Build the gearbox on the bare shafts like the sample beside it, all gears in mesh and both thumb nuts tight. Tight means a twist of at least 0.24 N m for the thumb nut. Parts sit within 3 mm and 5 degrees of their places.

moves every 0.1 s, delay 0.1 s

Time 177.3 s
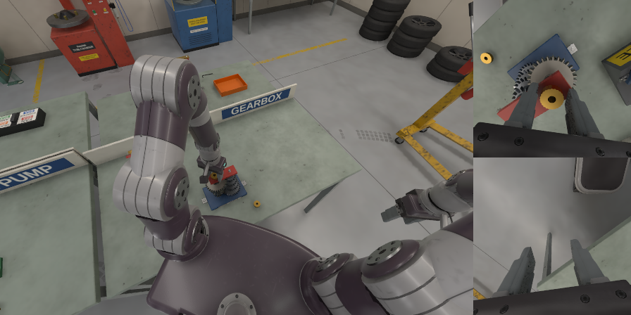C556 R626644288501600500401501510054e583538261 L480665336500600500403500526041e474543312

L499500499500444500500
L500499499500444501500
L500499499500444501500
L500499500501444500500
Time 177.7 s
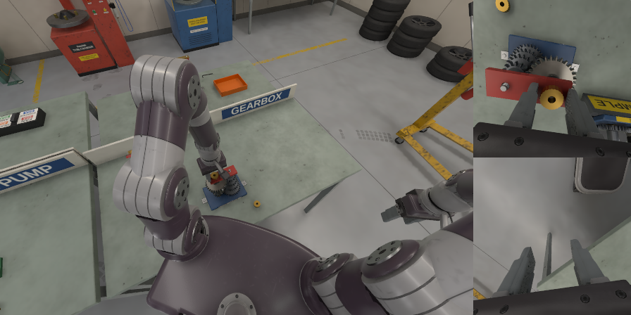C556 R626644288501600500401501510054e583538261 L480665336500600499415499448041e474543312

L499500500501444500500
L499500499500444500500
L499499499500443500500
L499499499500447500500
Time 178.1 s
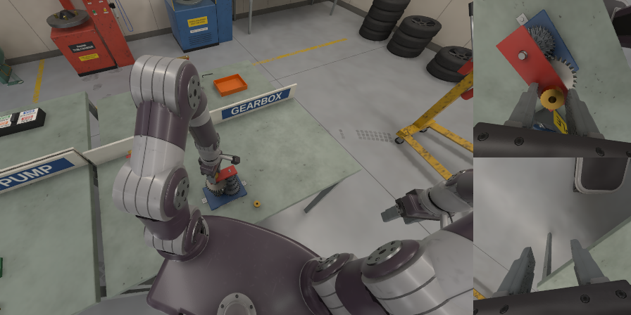C556 R626644288501600500401501510054e583538261 L479665336500600500479500402041e474543312

L499499499500466500500
hold
hold
hold
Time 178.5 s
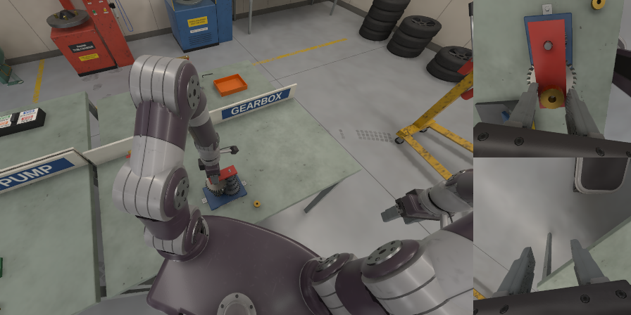C556 R626644288501600500401501510054e583538261 L479665336500600499519499402041e474543312

L500500500500521500460
L500500500500542500500
L499500499500551500500
L499500499500552500500
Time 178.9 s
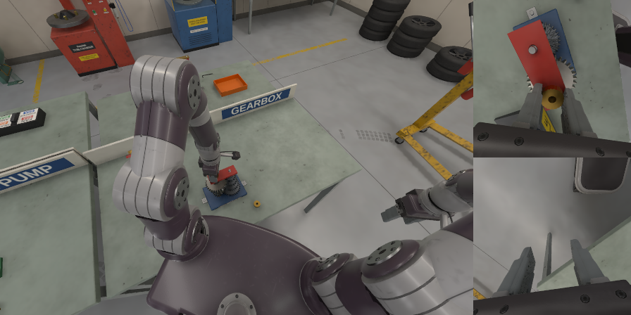C556 R626644288501600500401501510054e583538261 L479665336500600499481499402031e474543312

L499500499500552499500
L499500499500552499500
L499500499500552499500
L499500499500553499500
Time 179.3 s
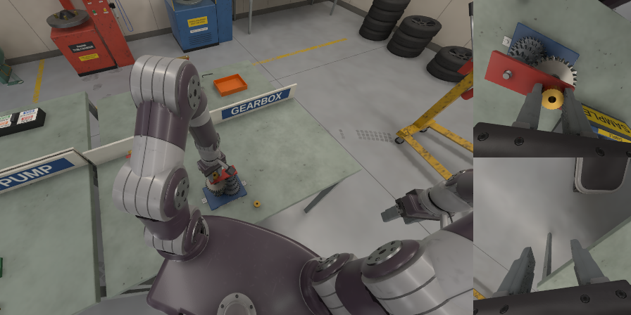C556 R626644288501600500401501510054e583538261 L479665336500600500420500441031e474543312

L499500499500552499500
L499500499500552499500
L499500499500552499500
L499500499499552499500
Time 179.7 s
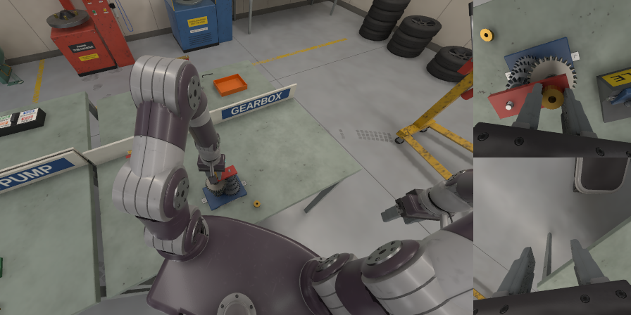C556 R626644288501600500401501510054e582538261 L479665336500600500401500512030e474543312

L499500499499552499500
L499500499499551499500
L499500499500545499500
L499499499500539499500
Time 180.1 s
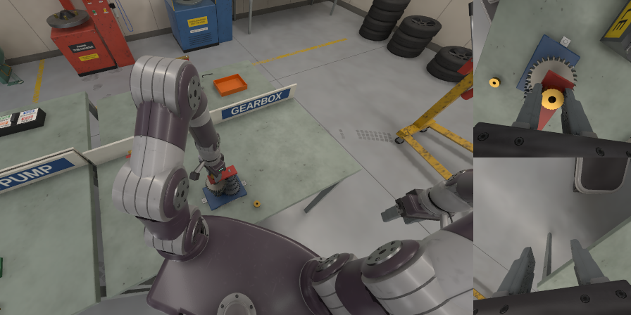C556 R626644288501600500401501510054e582538261 L479665336500600500434500575030e474543312

L499499499499536500500
L499499499499533500500
L499499499500521500500
L499499499500509499500
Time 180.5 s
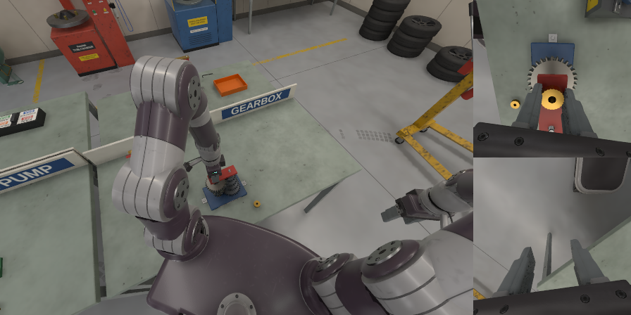C556 R626644288501600500401501510054e583538261 L479665336500600500476500597031e474543312

hold
hold
L499500499500501500513
hold
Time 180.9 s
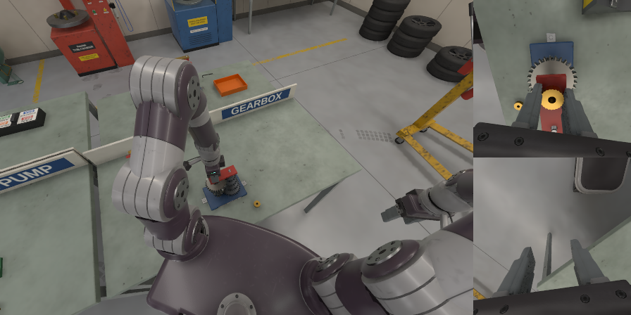C556 R626644288501600500401501510054e583538261 L479665336500600500479500598031e474543312

hold
L500499500
L500497500
L500488499
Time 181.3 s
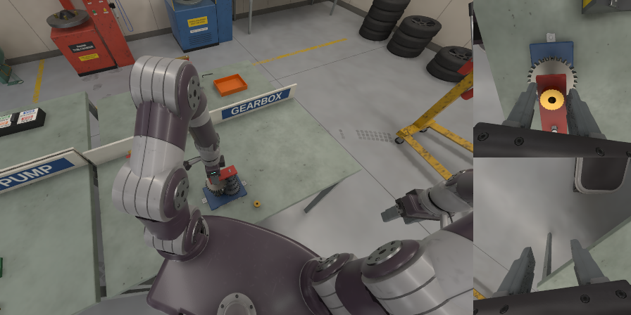C556 R626644288501600500401501510054e583538261 L480665336500600500480500598044e474543312

L503478497
L519475490500499500500
L537479482500498501500
L551491482
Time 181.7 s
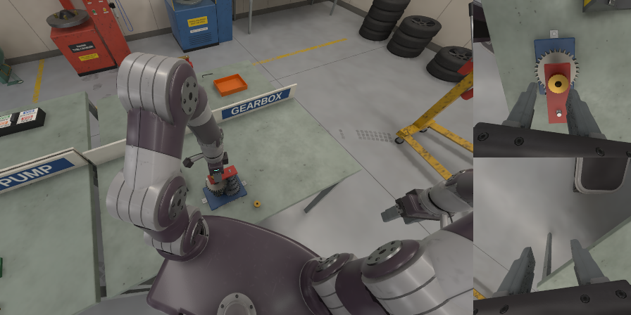C556 R626644288501600500401501510054e583538261 L485657334500600500479500598044e475538305

L556504486500498500500
L554521490499497499500
L548534492499497498512
L540544492
